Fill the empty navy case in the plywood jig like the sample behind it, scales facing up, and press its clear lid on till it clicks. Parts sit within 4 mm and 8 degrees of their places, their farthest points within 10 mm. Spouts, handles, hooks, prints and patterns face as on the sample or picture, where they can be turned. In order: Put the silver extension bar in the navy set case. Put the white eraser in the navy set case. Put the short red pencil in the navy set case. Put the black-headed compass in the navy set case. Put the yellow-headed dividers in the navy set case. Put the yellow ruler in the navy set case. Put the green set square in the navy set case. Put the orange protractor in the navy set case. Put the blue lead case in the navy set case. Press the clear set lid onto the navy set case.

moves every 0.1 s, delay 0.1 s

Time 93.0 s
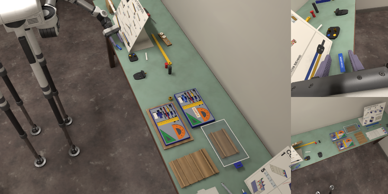C551 R449841639550557435420500440048e348753674

hold
R500504500500499500484
R500508500
R499510501
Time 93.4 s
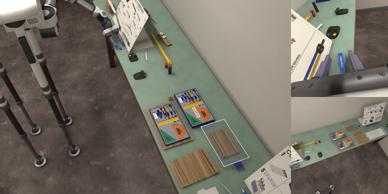C551 R449842639550557435421500439048e348753674

R500511501
R500510501
R500508500
R500504500500499501500
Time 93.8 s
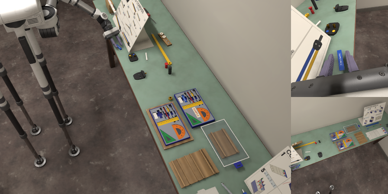C551 R449847639550557435421500439032e348757674

hold
hold
R500500500500500500479
hold
hold
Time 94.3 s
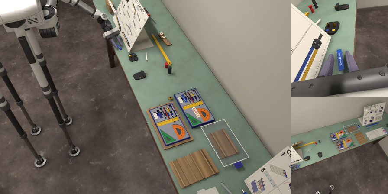C551 R449847639550557435421500438032e348757675

hold
hold
R499500500500500500496
hold
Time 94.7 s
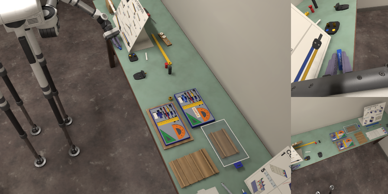C551 R449847639550557435421500438013e348757675

R500500500
hold
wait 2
R500494500500500500507
R500486500
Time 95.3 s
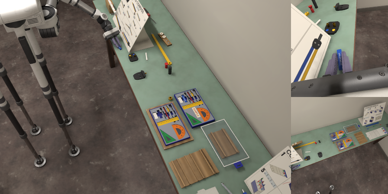C551 R449847639550557435421500438013e348757675

R501473498
R503462493500501500500e498470496
R508459481500502500500e505466495
R513461469500502500500
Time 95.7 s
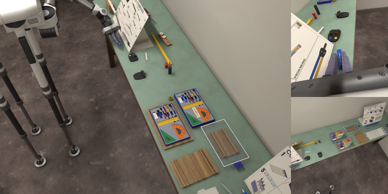C551 R450834637550558435421500439013e347749674

R518470459500502500500
R520478454500503500500
R521482451499503499500
R521484450500503499500e533488495
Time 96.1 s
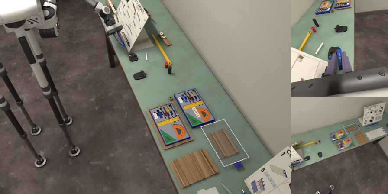C551 R458822619547558434418500442013e354738672

R522486450500503500500
R522487450500503500500
R522488450500502500500
R522489450500502500500
